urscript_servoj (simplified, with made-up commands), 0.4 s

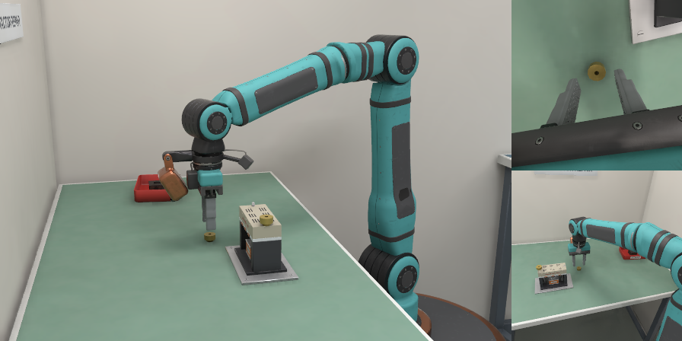R joints -27 -1 106 0 75 22, 580 261 909, 0 0 -100, -8 100 0, 45. Camera 649 1530 1359, -13 -96 -26, -99 14 0
servoj([-0.4645, -0.0146, 1.8516, 0.0032, 1.3005, 0.3799])
rq_move(150)

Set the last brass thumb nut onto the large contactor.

servoj([-0.4660, -0.0104, 1.8747, 0.0025, 1.2710, 0.3810])
